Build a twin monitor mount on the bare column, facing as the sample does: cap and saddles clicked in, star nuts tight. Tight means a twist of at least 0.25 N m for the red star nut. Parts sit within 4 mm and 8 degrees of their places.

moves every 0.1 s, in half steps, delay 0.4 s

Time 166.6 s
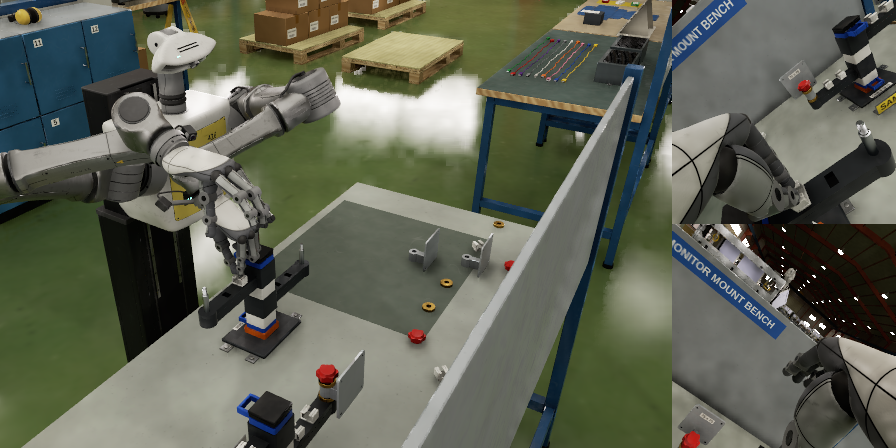C530 R463627473535589472577455454104t509490633i525612635m506613635r489613631e341622493 L453683523507600499413507550000t517458635i518444636m507453580r489457571e489615599

L502526500t508450464i513552458m500500497r500500497
L501526502t508451463i513553456m500500497r500500497
Lt508451462i514553455m500500497r500500497
Lt508450462i514554454m500500497r500500497
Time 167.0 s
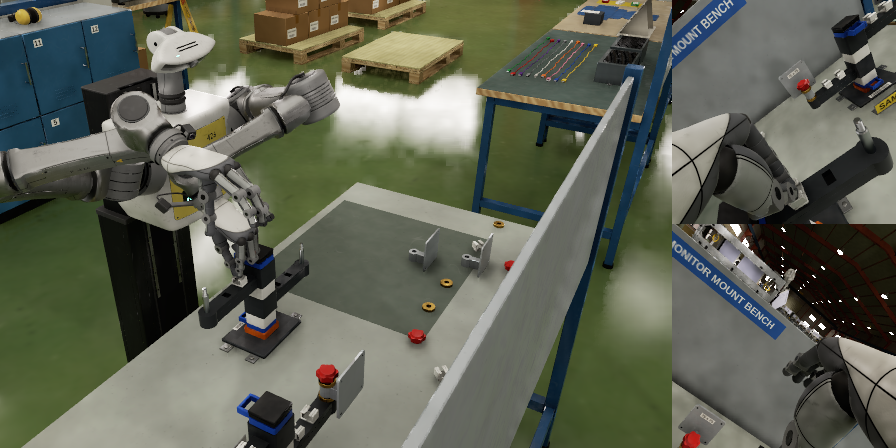C530 R462627474535589472577455454104t509490633i525612635m506613635r489613631e341622493 L452684523507600497413507550000t518453633i518445636m507453577r489457568e489616599

Lt508450461i514555453m500500497r500499497
L502528500t509451461i515555452m500500497r500499497
L502530499t509450460i515556451m500500497
Lt509450460m500499497r500499498e497510495
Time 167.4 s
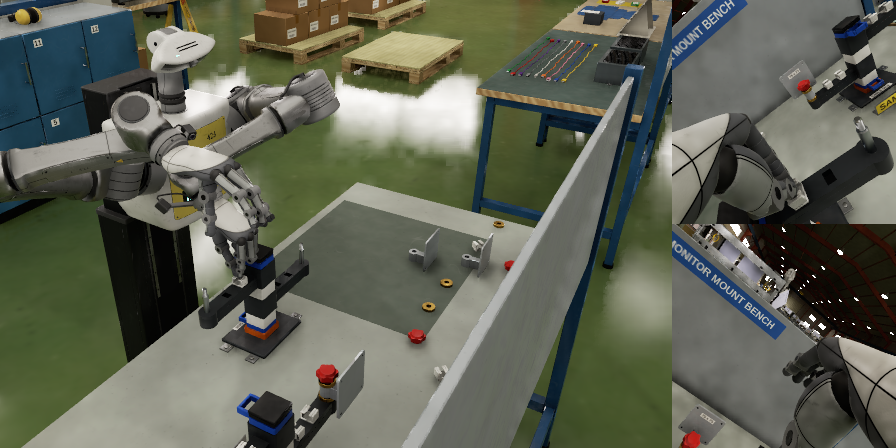C530 R463627474535589472577455454104t509490633i525612635m506613635r489613631e341622493 L452684523507600497413508549000t518452632i518444636m507453573r489457565e489616599

Lt509451460
Lt511454463i514554455m500499498r500499498
L504530499t509460470i512550463m500499497r500499497
Lt507466477i510544472
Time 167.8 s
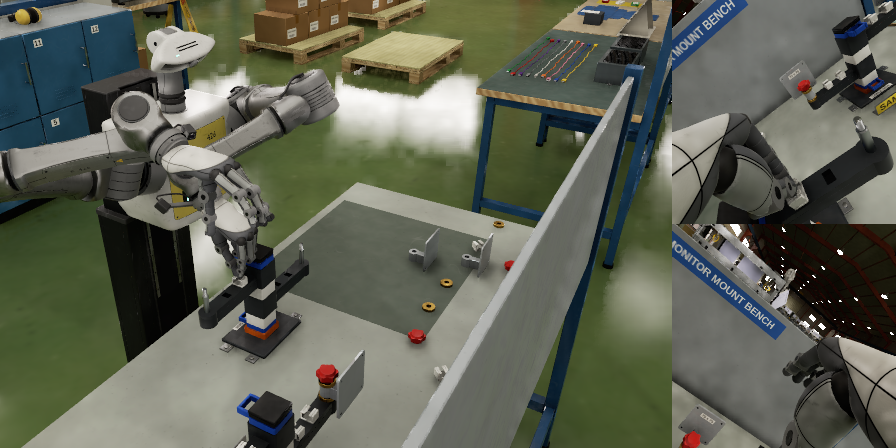C530 R463627474535589472577455454104t509490633i525612635m506613635r489613631e341622492 L452684523508600497413508550000t519451632i518443636m507452569r489455561e488616599

L504522499t506473483i508537479m500499497r500499498
L502512500t504480488i506528486m500499497r500499498
L500494500t503486492i504519492
L498478501t501493496i502509497m500499498r499499499
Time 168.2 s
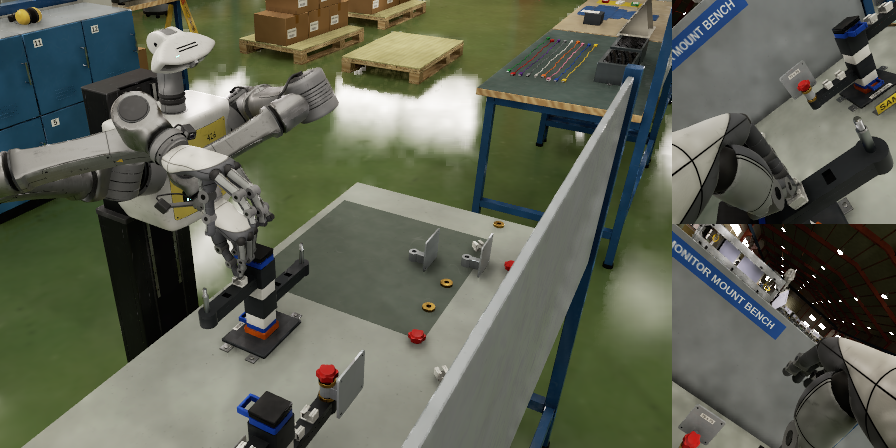C530 R463627474535589472577455454104t509490633i525612635m506613635r489613631e341622492 L452684523508600497413508549000t519451632i518443635m507451566r489454559e488615599

L497476503t500502499i501500500m500499499
L498486508t500503500i501499501m500501503r500500503
Lt500502499m500502506r500501505
Lt502491496i502510496m500502508r500502506
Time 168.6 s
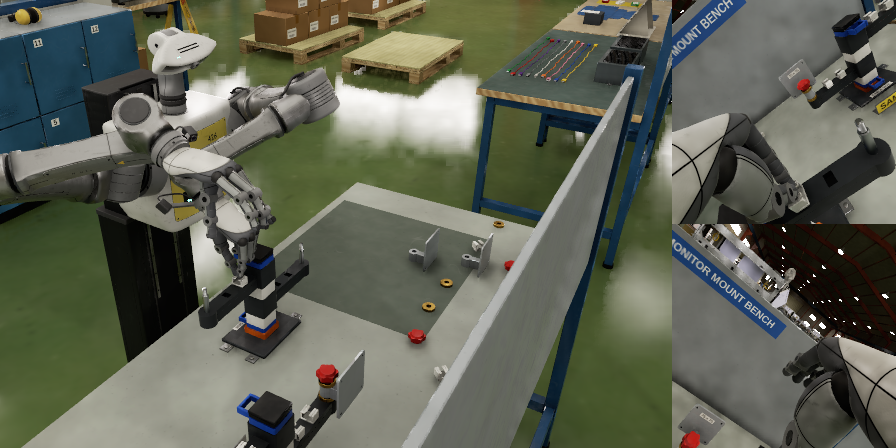C530 R463627473535589472577456454104t509490633i525612635m506613635r489613631e341623492 L453682522507600499413507550000t518456632i518445635m507450563r489453557e488614600

Lt498510501i499497501m499502514r500503512
Lt498509502
Lm500500507
L500498502i499499500
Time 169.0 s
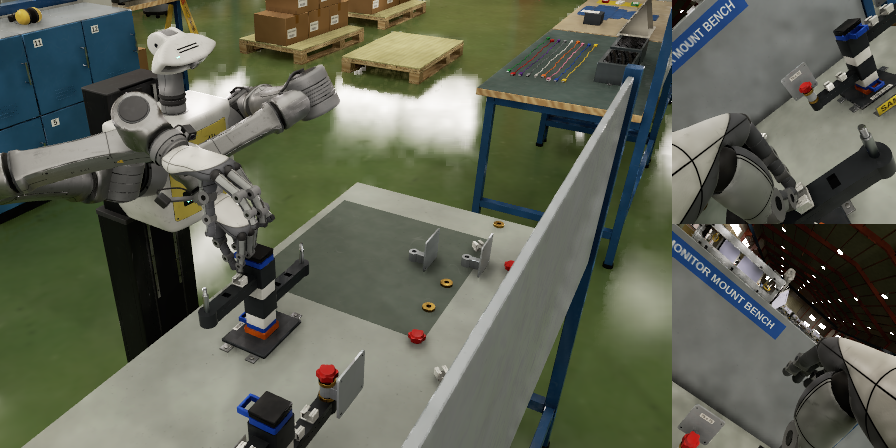C530 R463627473535589472577455454104t509490633i525612635m506613635r489613631e341622493 L453680523507600499413507550000t517459631i519444636m507452568r489454561e488614600

Li500501500
L500500502t500500501i500502500
Lt500497499i501509497
Lt505472489i506533483m500500498r500500498
